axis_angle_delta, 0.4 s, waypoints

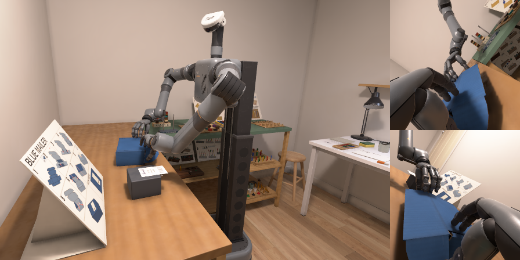R 442 -130 71, 20 49 -85, 47 71 52, 64, tips 17 6 124, 27 86 125, 6 87 125, -16 87 121. L 430 113 71, 31 -52 -80, 3 84 -53, 64, tips 16 -6 123, 27 -86 125, 6 -87 125, -16 -87 121. Base. Camera 521 1146 452, -29 -92 -25, -95 29 4

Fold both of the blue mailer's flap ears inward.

right position: -1.0 1.0 -0.4; rotation: 0.88 -0.47 -0.08 4.1; gripper: 6.4; thumb: -0.1 0.0 -0.1; index: 0.0 0.0 0.0; middle: 0.0 0.0 0.0; ring: 0.0 0.0 0.0
left position: -1.1 -1.0 -0.4; rotation: -0.96 -0.08 -0.28 4.8; gripper: 6.3; thumb: 0.0 0.0 0.0; index: 0.0 0.0 0.0; middle: 0.0 0.0 0.0; ring: 0.0 0.0 0.0
base: 0.0 0.0 0.0
